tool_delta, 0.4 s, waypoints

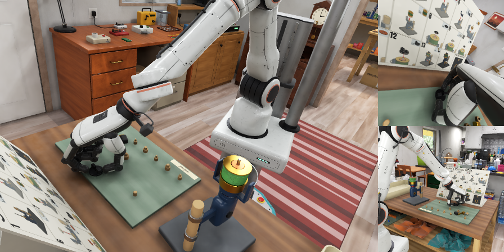R -176 514 524, 0 100 -1, -98 0 -18, 17, tips 24 39 154, 25 93 156, 9 62 104, -14 57 93, -30 55 84. Base. Camera 520, 8 53 84, 99 -15 0

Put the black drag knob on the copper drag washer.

R500500500501500500483t500504499i500497500m500500492r500501493l500501494 B500500500
